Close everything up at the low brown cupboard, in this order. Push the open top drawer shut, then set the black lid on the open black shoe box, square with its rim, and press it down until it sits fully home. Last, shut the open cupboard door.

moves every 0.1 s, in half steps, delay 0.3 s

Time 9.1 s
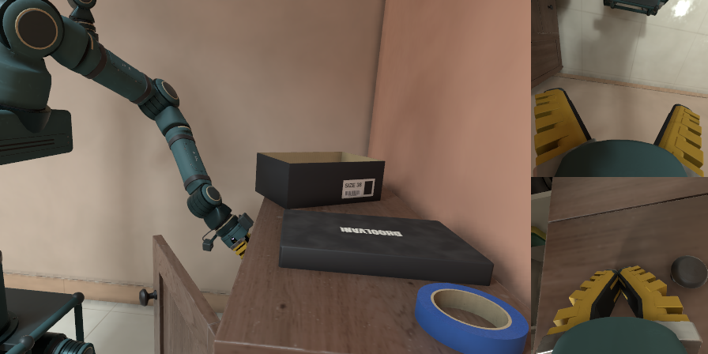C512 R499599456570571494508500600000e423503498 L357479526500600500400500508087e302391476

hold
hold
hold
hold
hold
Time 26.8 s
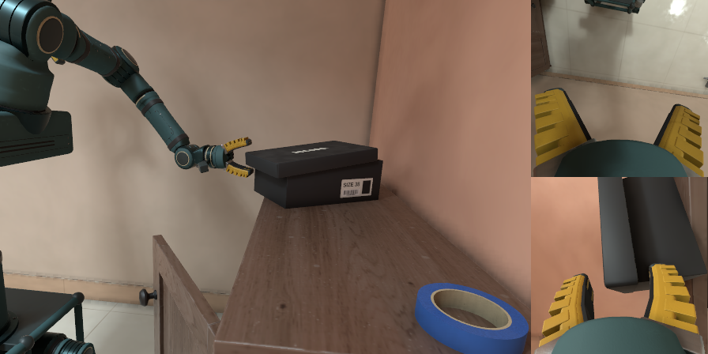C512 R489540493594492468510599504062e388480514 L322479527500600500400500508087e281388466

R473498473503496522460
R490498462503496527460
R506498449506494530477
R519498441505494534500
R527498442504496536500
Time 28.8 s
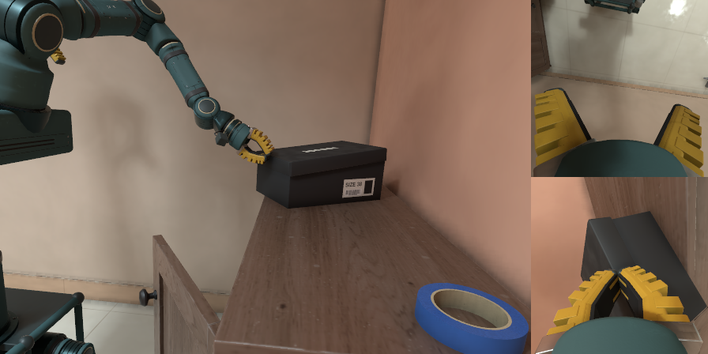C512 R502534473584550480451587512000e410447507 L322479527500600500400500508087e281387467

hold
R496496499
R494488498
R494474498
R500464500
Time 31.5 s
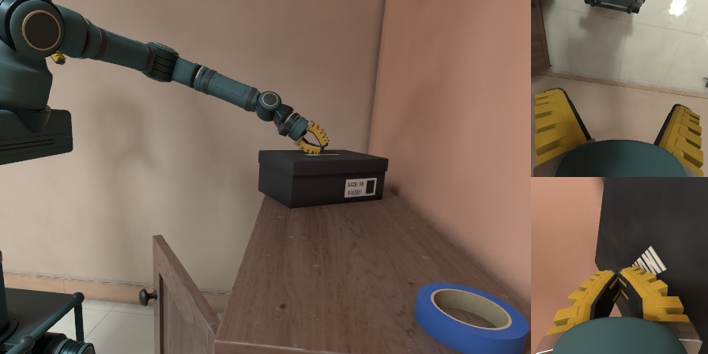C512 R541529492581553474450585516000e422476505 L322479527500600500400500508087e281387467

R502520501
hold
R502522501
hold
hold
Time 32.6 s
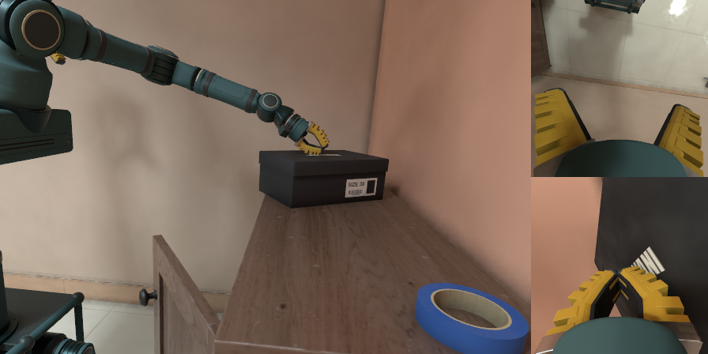C512 R542530492581553474450585516000e422479505 L322479527500600500400500508087e281387467

R497504497
R491490488503502503500
R482474479505506504500
R465470460511512504500
R449480441518518504500
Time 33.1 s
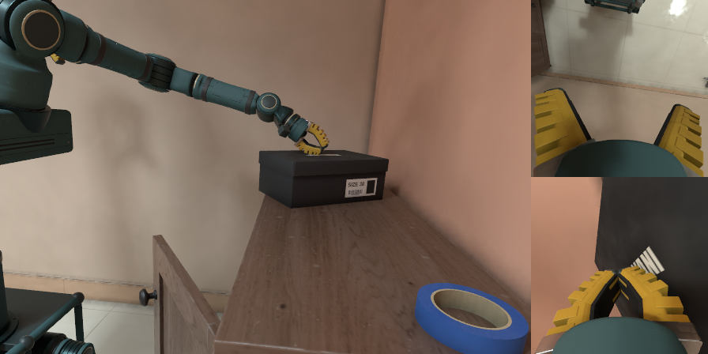C512 R541530492581553474450585516000e420484505 L322479527500600500400500508087e281387467

R439490427519522507500
R432494418523524508500
R433496421523522508500
R437496427521522507500e518388468
R435498426519522507500e506426477
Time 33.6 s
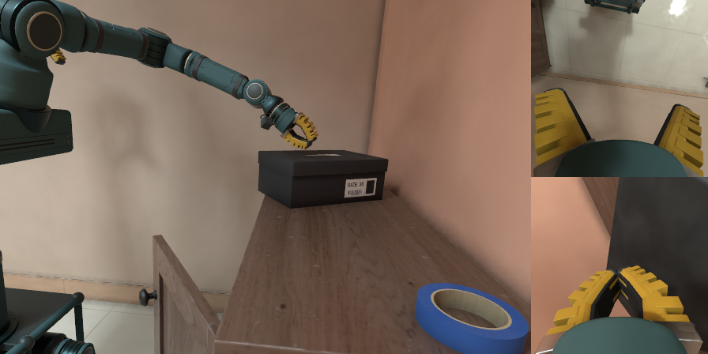C512 R529524477574561470450579536000e416466508 L322479527500600500400500508087e281387467

R434500423520522509500e485476499
R435502421521524507500e482502508
R434510423521524507500
R433518419523524508500
R432528418523524508500e516514497
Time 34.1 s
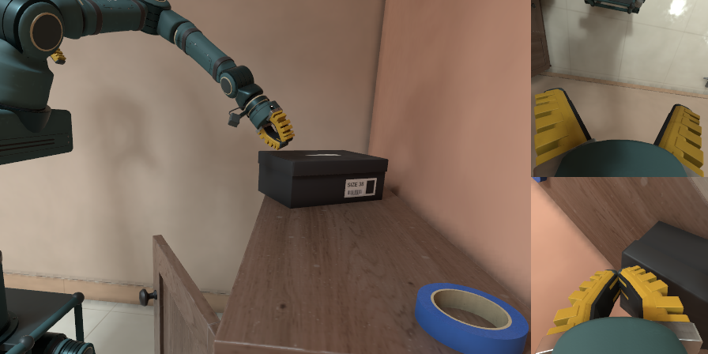C512 R511523457563571470455566560000e416444504 L322479527500600500400500508087e281387467

R433534421521524507500e522524499
R434536423521522507500e535524491
R434536423523522508500e547520483
R433536421523522508500e557520476
R432536423523522508500e567522467
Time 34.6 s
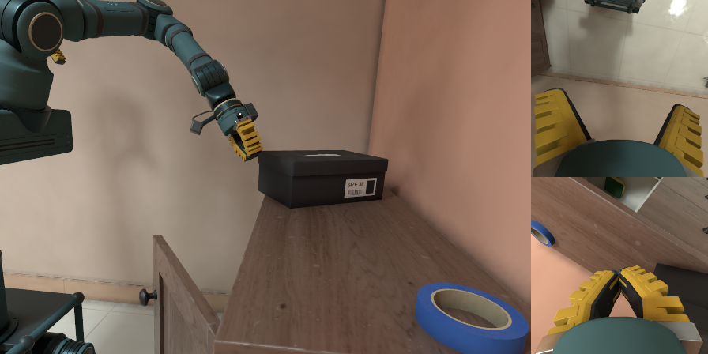C512 R492530436552581473467549581000e418448504 L322479527500600500400500508087e281387467

R434536423523524508500e577524457
R436536424521522507500e583528447
R435536421521522507500e589534434
R432536423523522508500e592542422
R430534422523524508500e591548407
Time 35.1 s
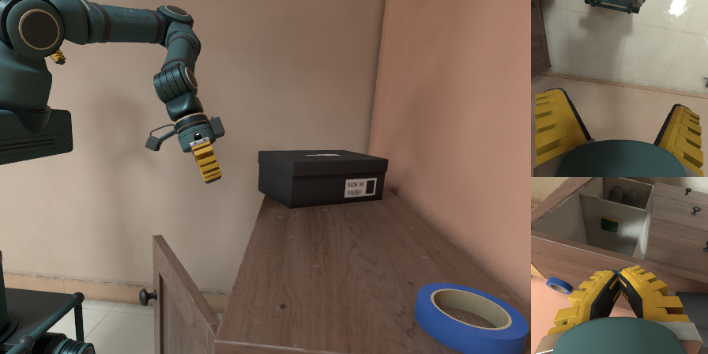C512 R475539417542588480482530594000e434454497 L322479527500600500400500508087e281387467

R434536423523522508500e586554395
R438540429521518506500e578558388
R448548437518512502500e560572392
R468562459512500496500e534582417
R482580479508490488500e515594440
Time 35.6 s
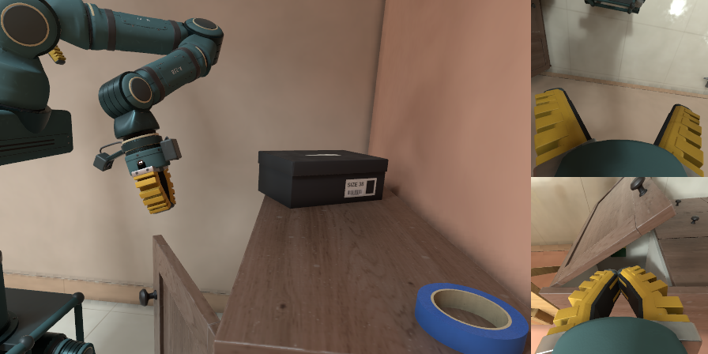C512 R455550393533594492503507600000e458467474 L322479527500600500400500508087e281387466

R498594495505480480500e498604457
R513596505502474477500e487596472
R524586515499472478500e481576487
R538568524500478481500e482550502
R554546532502488484500
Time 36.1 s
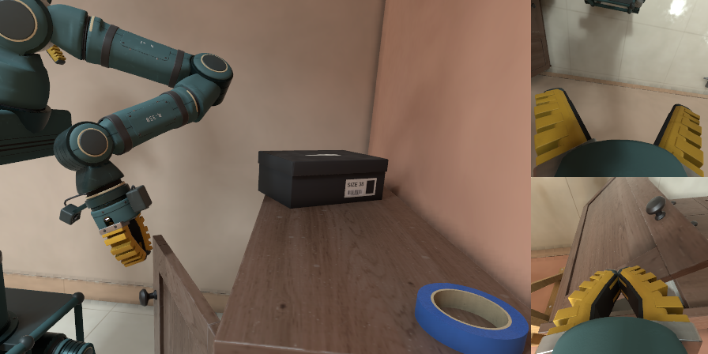C512 R449571386542591504496498600000e466490453 L322479526500600500400500508087e281387467

R569524539501498485500
R579510541500508487500
R580502537501516490500
R580498531502520488500e501458528
R580498526500520487500
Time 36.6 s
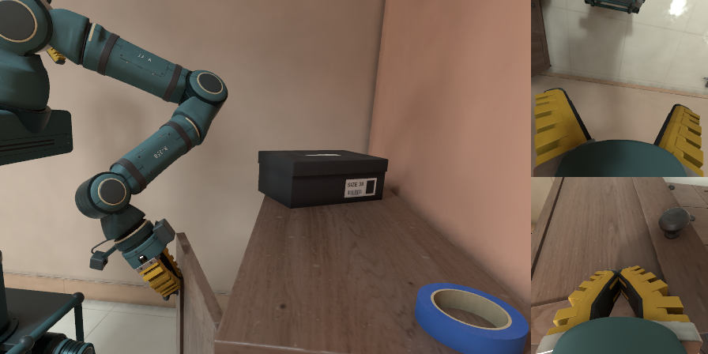C512 R464585394556583510484499599000e463500454 L322479526500600500400500508087e281387466

R574498520498518487500
R561500513500516487500
R552500508500514487500
R539498503500510489500
R529498502
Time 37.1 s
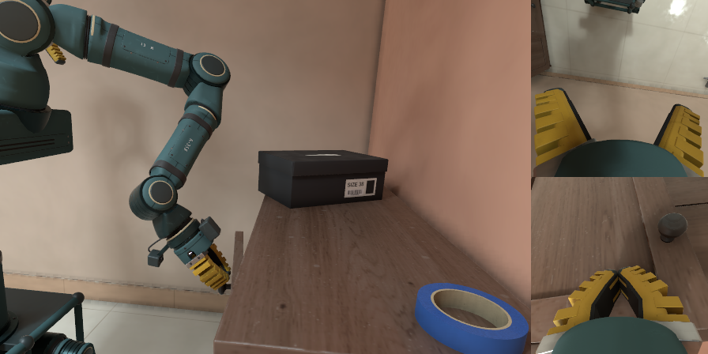C512 R485585401566575500500499600000e464489460 L322479527500600500400500508087e281387467

R521498501499502497500
R511498500
R493492502
R468480501e495494515
R446464504500500500530
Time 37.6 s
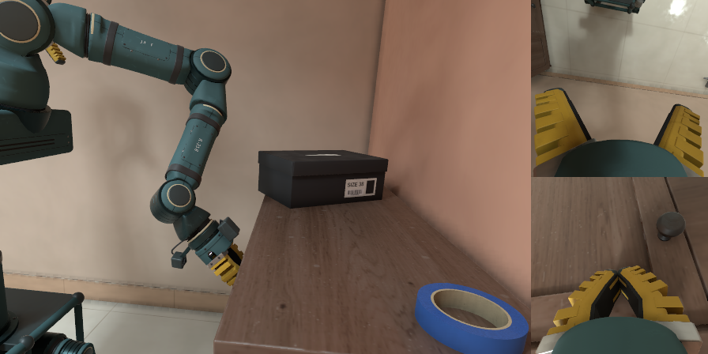C512 R494585402570571496507499600000e464487460 L322479526500600500400500508087e281387467

R430450505501502503500
R426438505501504509540
R437424505503508516540
R447412505503512522540e497396514 Le500498500
R458412504504514525540e490380509
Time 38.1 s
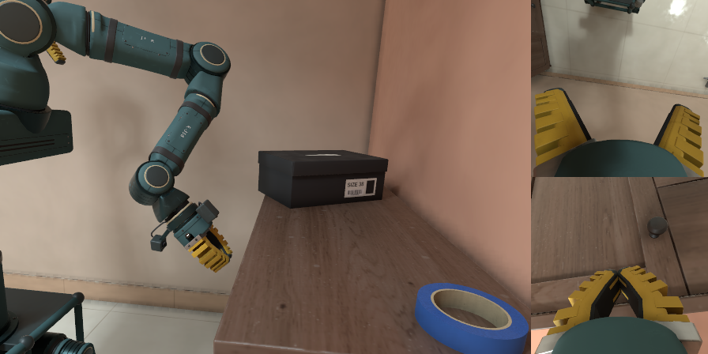C512 R481575403569572495508499600000e463483464 L322479527500600500400500508087e281387466

R465418502504514525540e486378497
R477442500503510520525e486404491
R485466499502506513500
R494484500
hold
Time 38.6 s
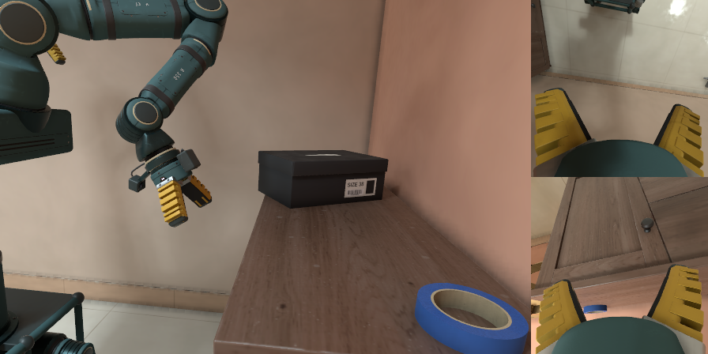C512 R468553404552585491519499598086e461455466 L322479527500600500400500508087e281387467

hold
hold
hold
hold
hold
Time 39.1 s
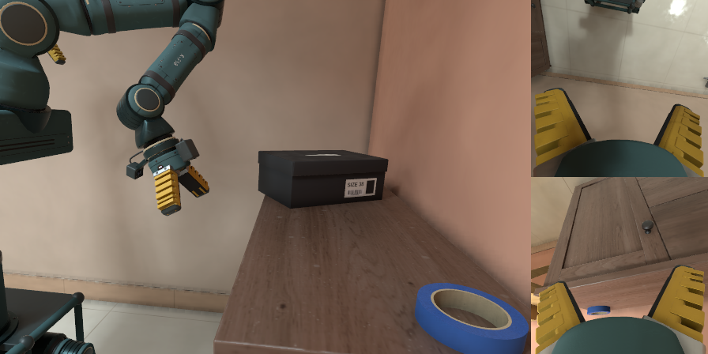C512 R467550404549587490521499598087e460447465 L322479527500600500400500508087e281387467

hold
hold
hold
hold
hold
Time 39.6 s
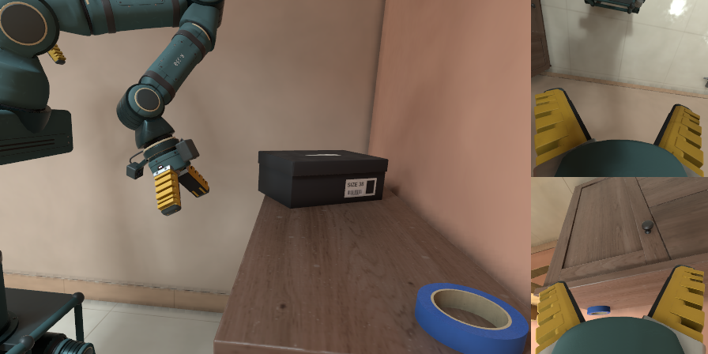C512 R467550404549587490521499598087e460447465 L322479527500600500400500508087e281387467

done
